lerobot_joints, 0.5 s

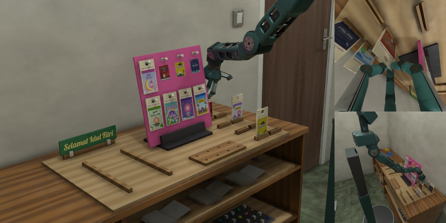R joints 14 39 44 -23 -49 -111, 655 -140 141, 28 20 -94, -42 91 7, 3, tips 0 -9 152, 9 5 149, -8 5 153. Torso joints 838. Base. Camera -566 1298 676, 68 -67 -30, -71 -70 -4
{"j1.pos": 14.3, "j2.pos": 38.8, "j3.pos": 44.2, "j4.pos": -23.0, "j5.pos": -48.6, "j6.pos": -111.2, "grip.pos": 2, "thumb_x.pos": 0.0, "thumb_y.pos": -9.1, "thumb_z.pos": 152.2, "index_x.pos": 9.2, "index_y.pos": 5.3, "index_z.pos": 148.6, "middle_x.pos": -7.9, "middle_y.pos": 4.5, "middle_z.pos": 153.0, "t1.pos": 838.3, "forward.pos": 0.0, "left.pos": 0.0, "turn_left.pos": 0.0}

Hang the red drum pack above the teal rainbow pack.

{"j1.pos": 16.5, "j2.pos": 35.3, "j3.pos": 63.0, "j4.pos": -17.9, "j5.pos": -62.1, "j6.pos": -120.1, "grip.pos": 0, "thumb_x.pos": 0.0, "thumb_y.pos": -4.8, "thumb_z.pos": 149.7, "index_x.pos": -5.0, "index_y.pos": -3.3, "index_z.pos": 138.9, "middle_x.pos": -2.7, "middle_y.pos": 1.8, "middle_z.pos": 149.8, "t1.pos": 838.3, "forward.pos": 0.0, "left.pos": 0.0, "turn_left.pos": 0.0}
